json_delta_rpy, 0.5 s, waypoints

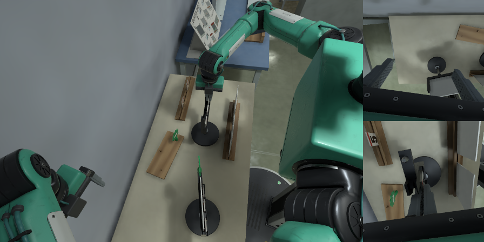R 449 -169 250, 0 0 -100, -97 -23 0, 3. L 544 424 516, 0 0 -100, 0 -100 0, 110. Base. Camera 273 397 996, 27 -46 -84, -91 -40 -8

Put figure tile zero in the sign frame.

{"right": {"position": {"x": 0.2, "y": -0.1, "z": -29.6}, "rotation": {"roll": 0.2, "pitch": -0.1, "yaw": -0.2}, "grip": 0.00}, "left": {"position": {"x": 0.4, "y": -0.1, "z": -0.1}}, "base": {"forward": 0.1, "left": 0.1, "turn_left": 0.0}}
